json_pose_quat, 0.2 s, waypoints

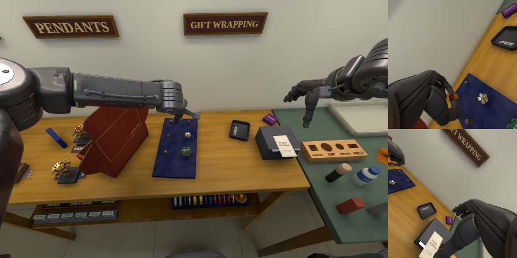R 435 -313 257, 0 0 -100, 100 0 0, 81, tips 13 -10 103, 18 89 104, 3 90 105, -11 90 102, -24 88 86. L 567 3 122, 5 13 -99, -95 31 -1, 5, tips 14 -26 91, 16 -49 92, 5 -36 58, -8 -35 51, -18 -34 46. Base. Camera 131 -9 565, 65 -6 -76, -9 -100 0
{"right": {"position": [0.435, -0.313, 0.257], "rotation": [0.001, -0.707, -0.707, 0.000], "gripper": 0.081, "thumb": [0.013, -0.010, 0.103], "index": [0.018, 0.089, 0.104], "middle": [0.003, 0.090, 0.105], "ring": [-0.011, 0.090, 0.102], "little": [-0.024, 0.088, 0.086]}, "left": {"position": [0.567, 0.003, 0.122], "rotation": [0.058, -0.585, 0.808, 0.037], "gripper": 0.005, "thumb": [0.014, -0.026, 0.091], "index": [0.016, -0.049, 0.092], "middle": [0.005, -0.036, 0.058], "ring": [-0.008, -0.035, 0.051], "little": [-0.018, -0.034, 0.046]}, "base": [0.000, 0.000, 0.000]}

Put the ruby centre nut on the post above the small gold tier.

{"right": {"rotation": [0.001, -0.707, -0.707, 0.001]}, "left": {"position": [0.558, 0.006, 0.197], "rotation": [0.054, -0.595, 0.800, 0.042], "gripper": 0.000, "thumb": [0.014, -0.029, 0.090], "index": [0.016, -0.046, 0.090], "ring": [-0.008, -0.034, 0.052]}}
